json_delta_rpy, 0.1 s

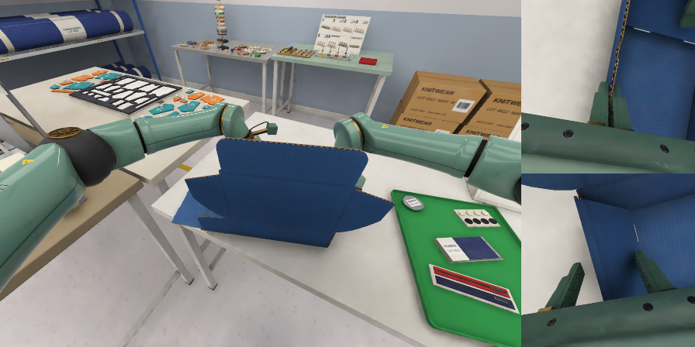R 511 -119 852, -37 13 -92, 8 99 11, 69. L 611 44 862, -1 -50 -87, -100 3 0, 3. Base. Head 7 44. Camera 185 10 1287, 71 9 -69, 13 -99 0

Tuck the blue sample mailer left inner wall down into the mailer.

{"right": {"position": {"x": -0.9, "y": 0.3, "z": -0.8}, "rotation": {"roll": -1.3, "pitch": 0.3, "yaw": 0.0}, "grip": 0.41}, "left": {"grip": 0.00}}
